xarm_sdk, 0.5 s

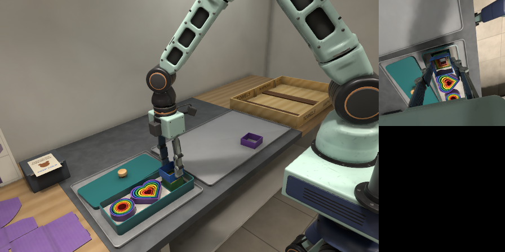R 416 249 79, -1 0 -100, -100 3 1, 55. Base. Camera -110 632 535, 67 -60 -44, -68 -73 -6
arm.set_servo_cartesian([415.7, 249.3, 79.2, 179.7, -0.2, -91.5])
arm.set_gripper_position(337)
base.move(0.0, 0.0, 0.0)

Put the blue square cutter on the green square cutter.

arm.set_servo_cartesian([415.6, 248.6, 63.1, 179.6, -0.2, -92.9])
arm.set_gripper_position(278)
